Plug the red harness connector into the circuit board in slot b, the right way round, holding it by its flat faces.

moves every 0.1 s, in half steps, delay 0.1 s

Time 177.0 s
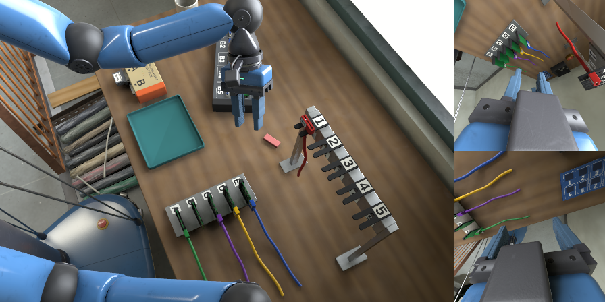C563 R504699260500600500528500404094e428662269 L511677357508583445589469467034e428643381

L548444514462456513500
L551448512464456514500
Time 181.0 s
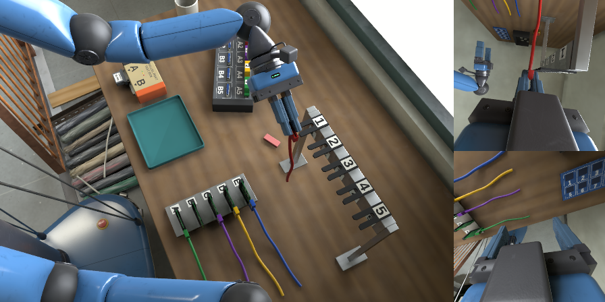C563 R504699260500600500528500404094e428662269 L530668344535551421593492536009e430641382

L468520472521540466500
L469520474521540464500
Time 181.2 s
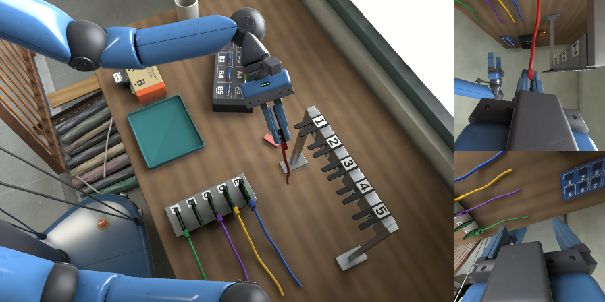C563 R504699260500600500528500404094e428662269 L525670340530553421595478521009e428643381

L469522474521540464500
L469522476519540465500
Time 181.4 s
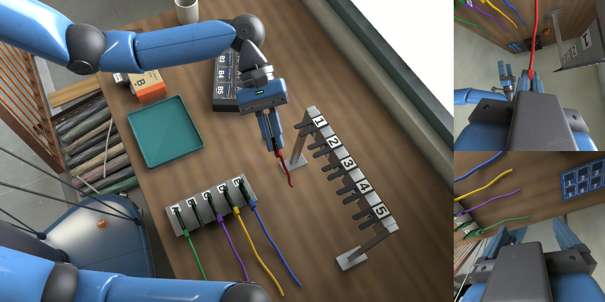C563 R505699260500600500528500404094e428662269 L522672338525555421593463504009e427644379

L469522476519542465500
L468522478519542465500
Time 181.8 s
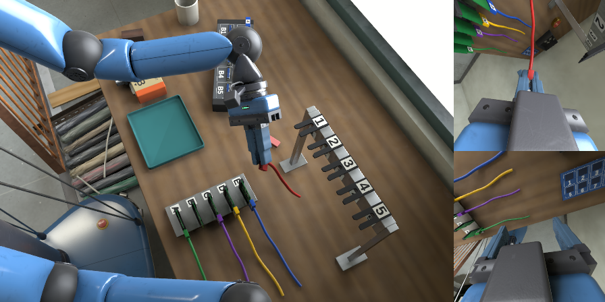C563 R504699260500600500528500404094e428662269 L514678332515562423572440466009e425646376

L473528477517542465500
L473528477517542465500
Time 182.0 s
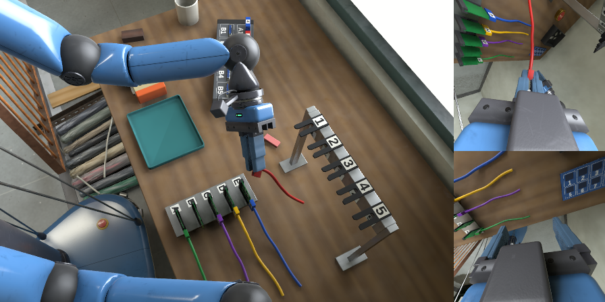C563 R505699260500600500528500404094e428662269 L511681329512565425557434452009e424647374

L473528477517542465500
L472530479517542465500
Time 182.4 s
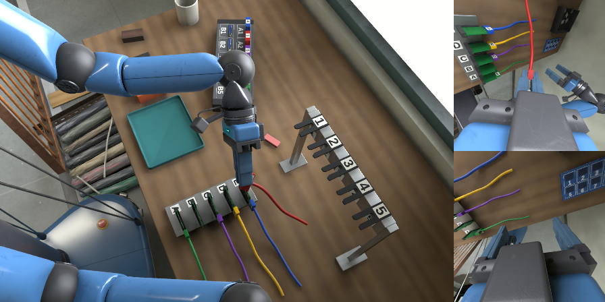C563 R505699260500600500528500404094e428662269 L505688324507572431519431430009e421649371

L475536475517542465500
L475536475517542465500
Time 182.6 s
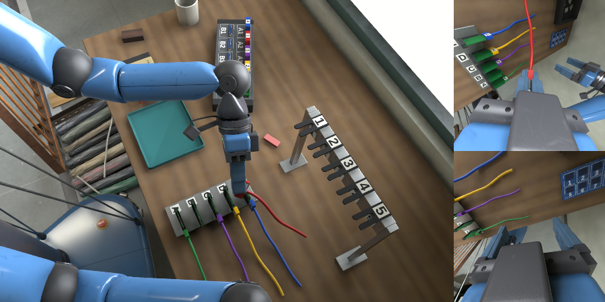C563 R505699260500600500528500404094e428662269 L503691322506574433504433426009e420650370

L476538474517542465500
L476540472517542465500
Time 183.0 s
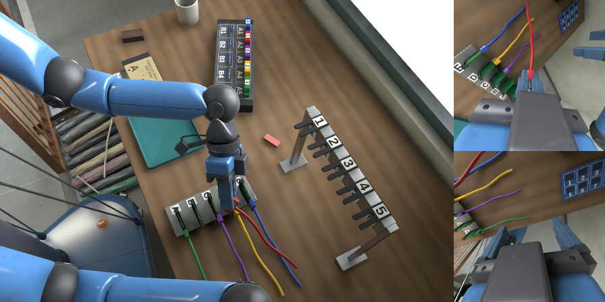C563 R505699260500600500528500404094e428662269 L497700316507581442457450425009e414653365

L476540470517540463500
L476542470517540463500
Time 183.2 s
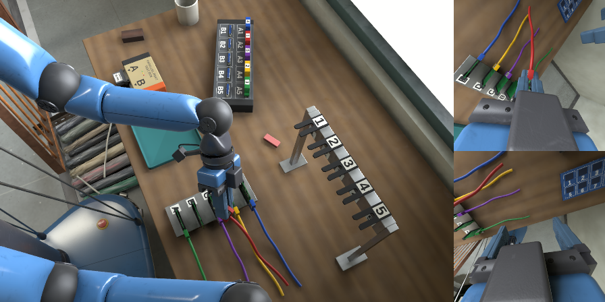C563 R505699260500600500528500404094e428662269 L495705312509584446440462430009e411655363

L477544468517540465500
L475550469517540465500
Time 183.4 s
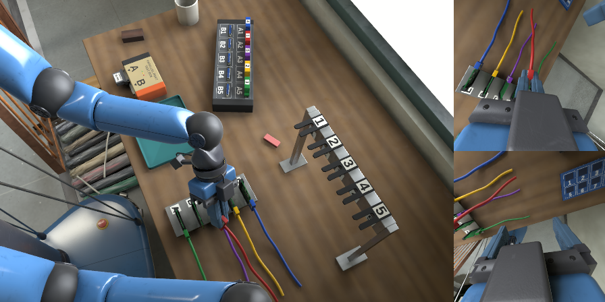C563 R505699260500600500528500404094e428662269 L493709310512585449428472436009e409656363

L476558474516536467500
L481566485510524476500
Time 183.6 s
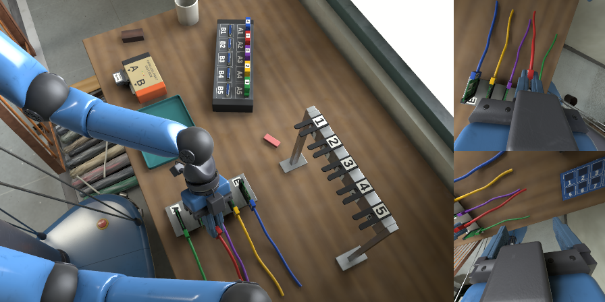C563 R505699260500600500528500404094e428662269 L490716305517587453414490450009e404658361

L488568499505512487500
L492562506501504494500
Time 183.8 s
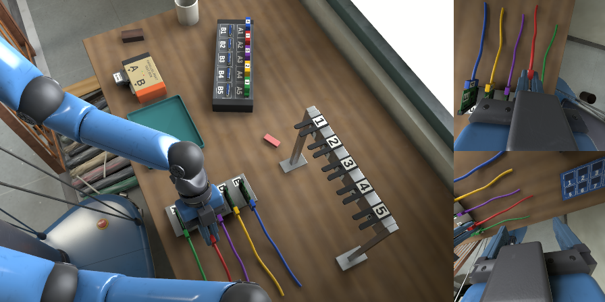C563 R504699260500600500528500404094e428662269 L488721304520587455410497456009e403659360

L496548507
L499532506500500500500
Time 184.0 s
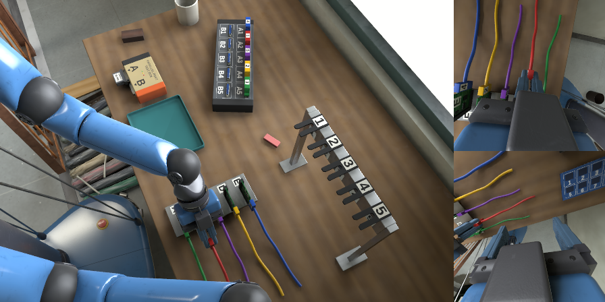C563 R504699260500600500528500404094e428662269 L487729305521587455410500457009e403659360

L497518503
L498508501
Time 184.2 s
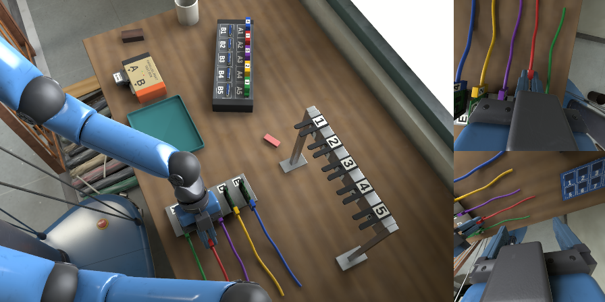C563 R505699260500600500528500404094e428662269 L487733305521587455409500457009e404659360

hold
hold
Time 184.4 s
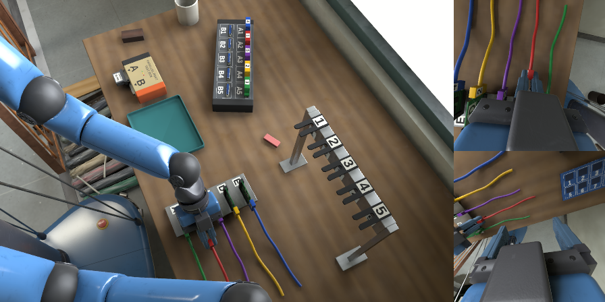C563 R505699260500600500528500404094e428662269 L487734306521587455410500457009e404659360

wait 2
L500500500
hold
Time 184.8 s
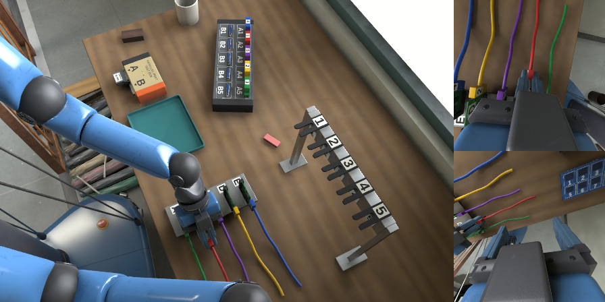C563 R505699260500600500528500404094e428662269 L487734306521587455410500457009e404659360

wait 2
L497500503
L496500509
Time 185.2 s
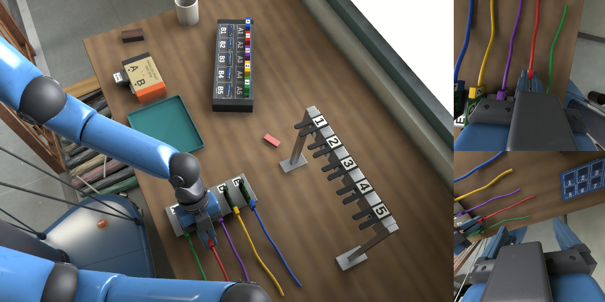C563 R505699260500600500528500404094e428662269 L487734306521587455410500457009e404658360

L494500515500500498500
L493498519
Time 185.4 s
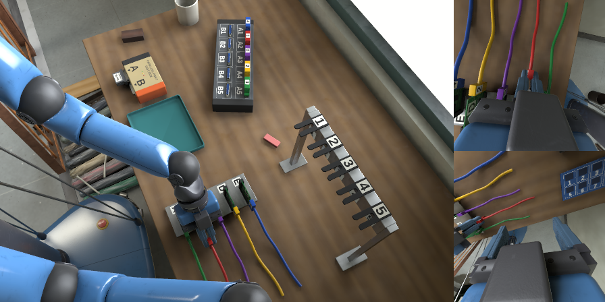C563 R505699260500600500528500404094e428662269 L486734307521587455410500457009e403659361

L490498522
L488500524
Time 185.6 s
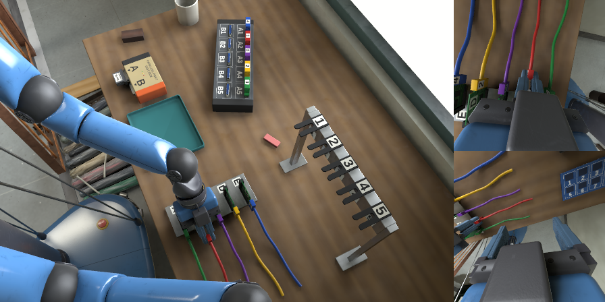C563 R505699260500600500528500404094e428662269 L485734310522587455410500457009e400660363

L489500522
L491500519
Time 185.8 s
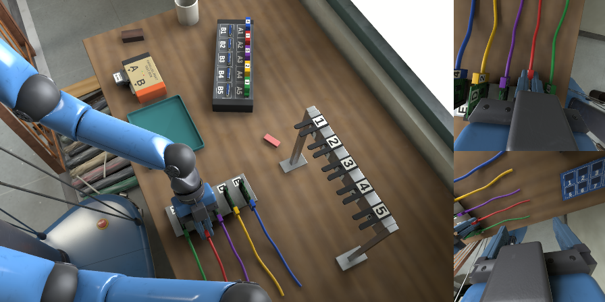C563 R505699260500600500528500404094e428662269 L484734313522587455410500457009e398661364

L495498511
L496500507
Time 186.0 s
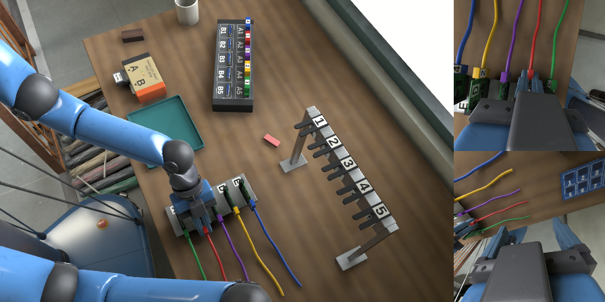C563 R504699260500600500528500404094e428662269 L484734314522587455410500457009e398662365

L496500507
L496500509
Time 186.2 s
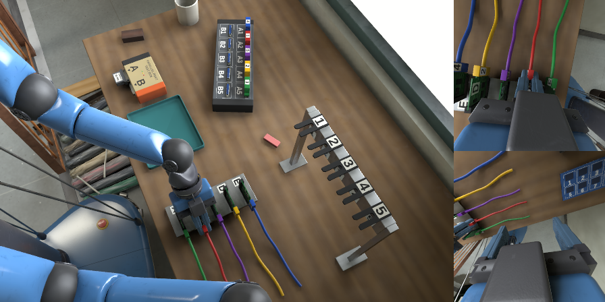C563 R505699260500600500528500404094e428662269 L483734314522586455410500457009e397662365

L493500513
L492500515
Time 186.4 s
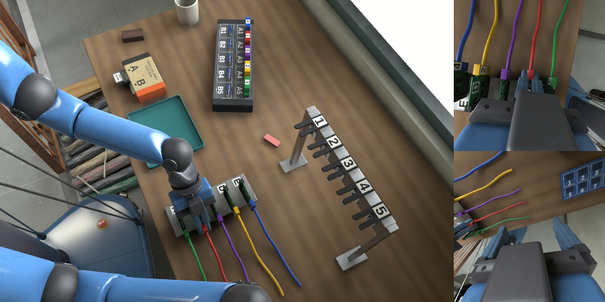C563 R505699260500600500528500404094e428662269 L483734315522586454410501457009e396663366

L492500515
hold
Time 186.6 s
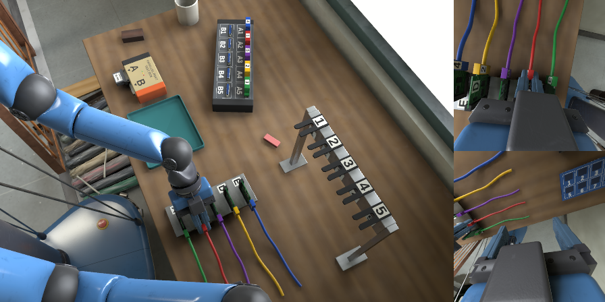C563 R505699260500600500528500404094e428662269 L483734315522586454409501457009e396663366

hold
L492500515
L489500518
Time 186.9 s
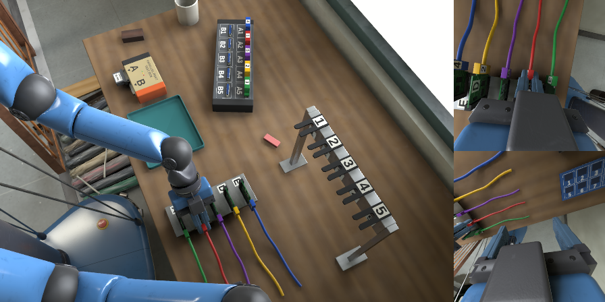C563 R505699260500600500528500404094e428662268 L483734315522586454410501457009e396663366

L489500522
L489500522
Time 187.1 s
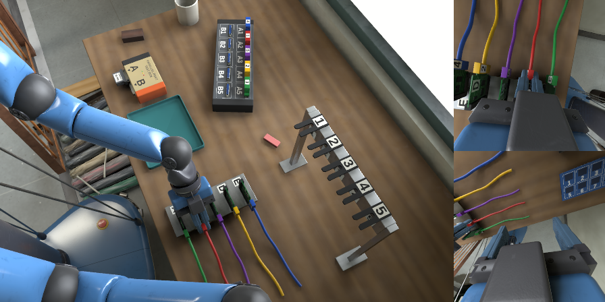C563 R505699260500600500528500404094e428662269 L482734316522586454410501457009e395663366

hold
hold
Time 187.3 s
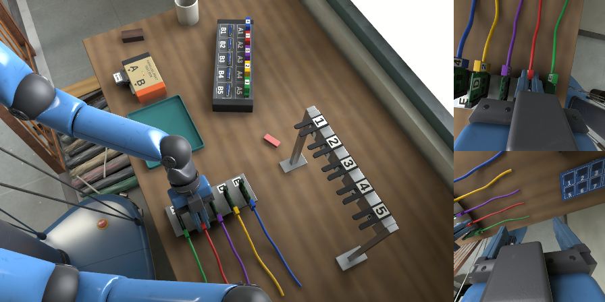C563 R505699259500600500528500404094e428662269 L482734316522586454409501458009e395663366

L493500513
L496500507
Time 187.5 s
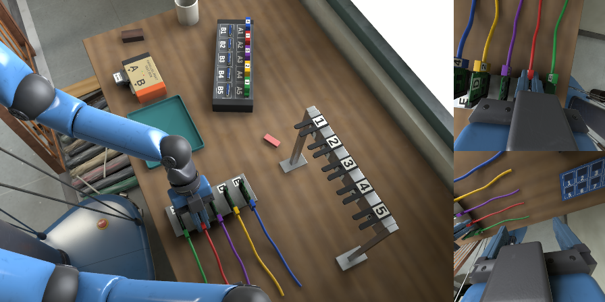C563 R505699259500600500528500404094e428662269 L482734316522586454409501458009e395663366

L500500502
L501500496
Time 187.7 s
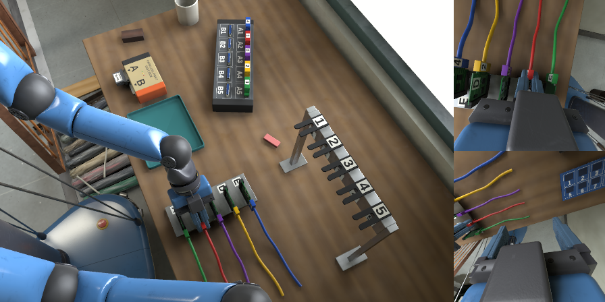C563 R505699260500600500529500404094e428662269 L482734316522586454410500457009e395663366

hold
hold
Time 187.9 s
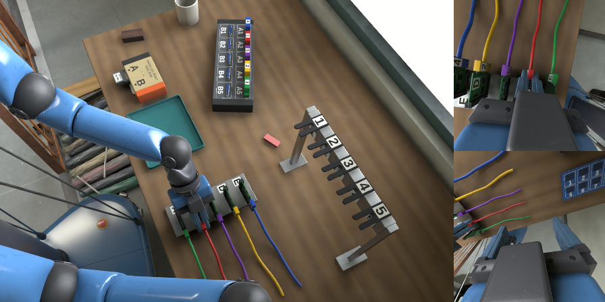C563 R504699261500600500529500404094e428662269 L482734316522586455410500457009e396663366

hold
hold
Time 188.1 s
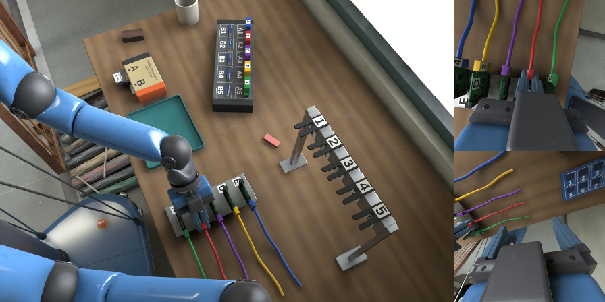C563 R505699261500600500529500404094e428662269 L482734316522586455410500457009e396663366

L500500500
L500500502500500500513
hold
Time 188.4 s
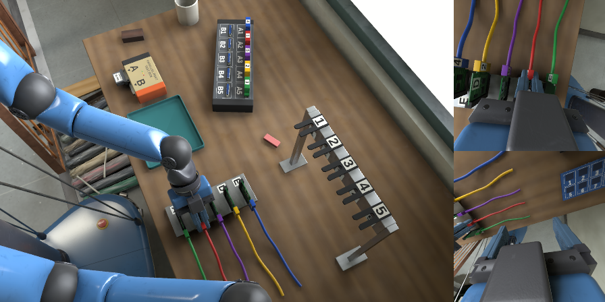C563 R504699260500600500529500404094e428662269 L482734316522587455410500457009e396663366

hold
hold
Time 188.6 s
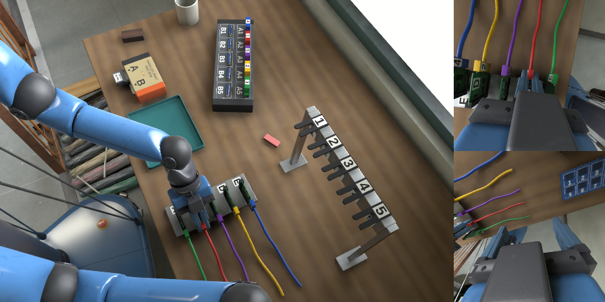C563 R504699260500600500528500404094e428662269 L482734316522587455410500457021e396663366

L500498500
L500492500
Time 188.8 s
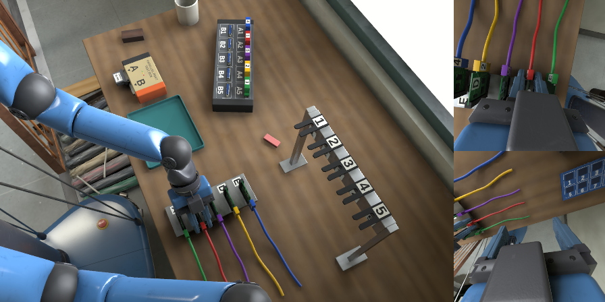C563 R505699260500600500528500404094e428662269 L482734316522587455410500457022e396663366

L500484500
L500472500
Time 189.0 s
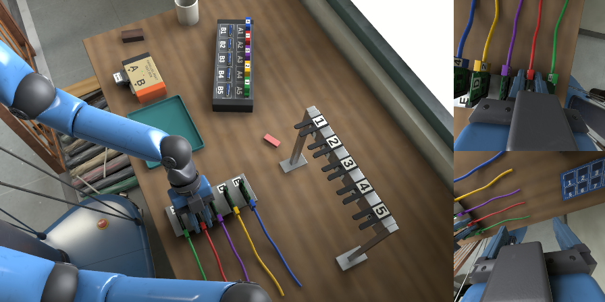C563 R505699260500600500528500404094e428662269 L482733316522587455410500457022e395663366

L498458500
L498442500
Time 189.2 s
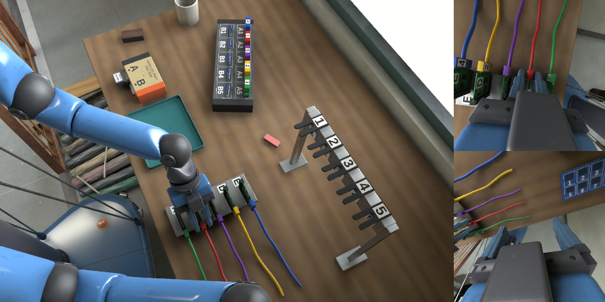C563 R505699260500600500528500404094e428662269 L482729316522587455410501457022e394663366

L500430500
L500428500
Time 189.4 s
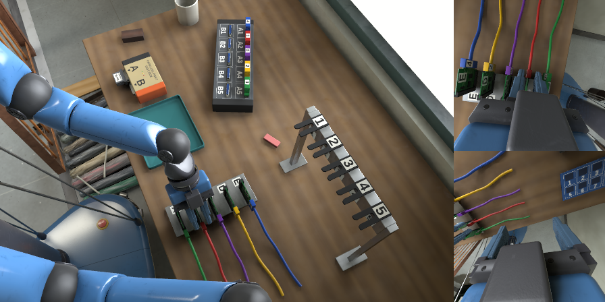C563 R505699260500600500528500404094e428662269 L482722316522587455410501457022e393664367

L500436500
L500454500
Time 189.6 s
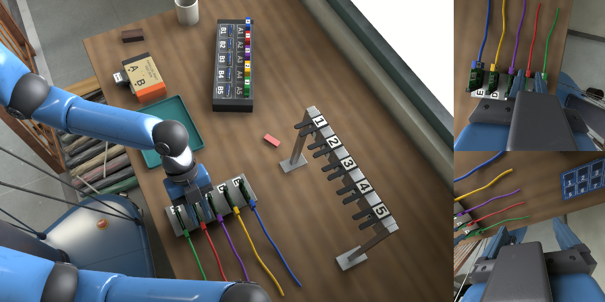C563 R504699260500600500528500404094e428662269 L482716316522587455410501457022e393664367

L500472500
L500486500
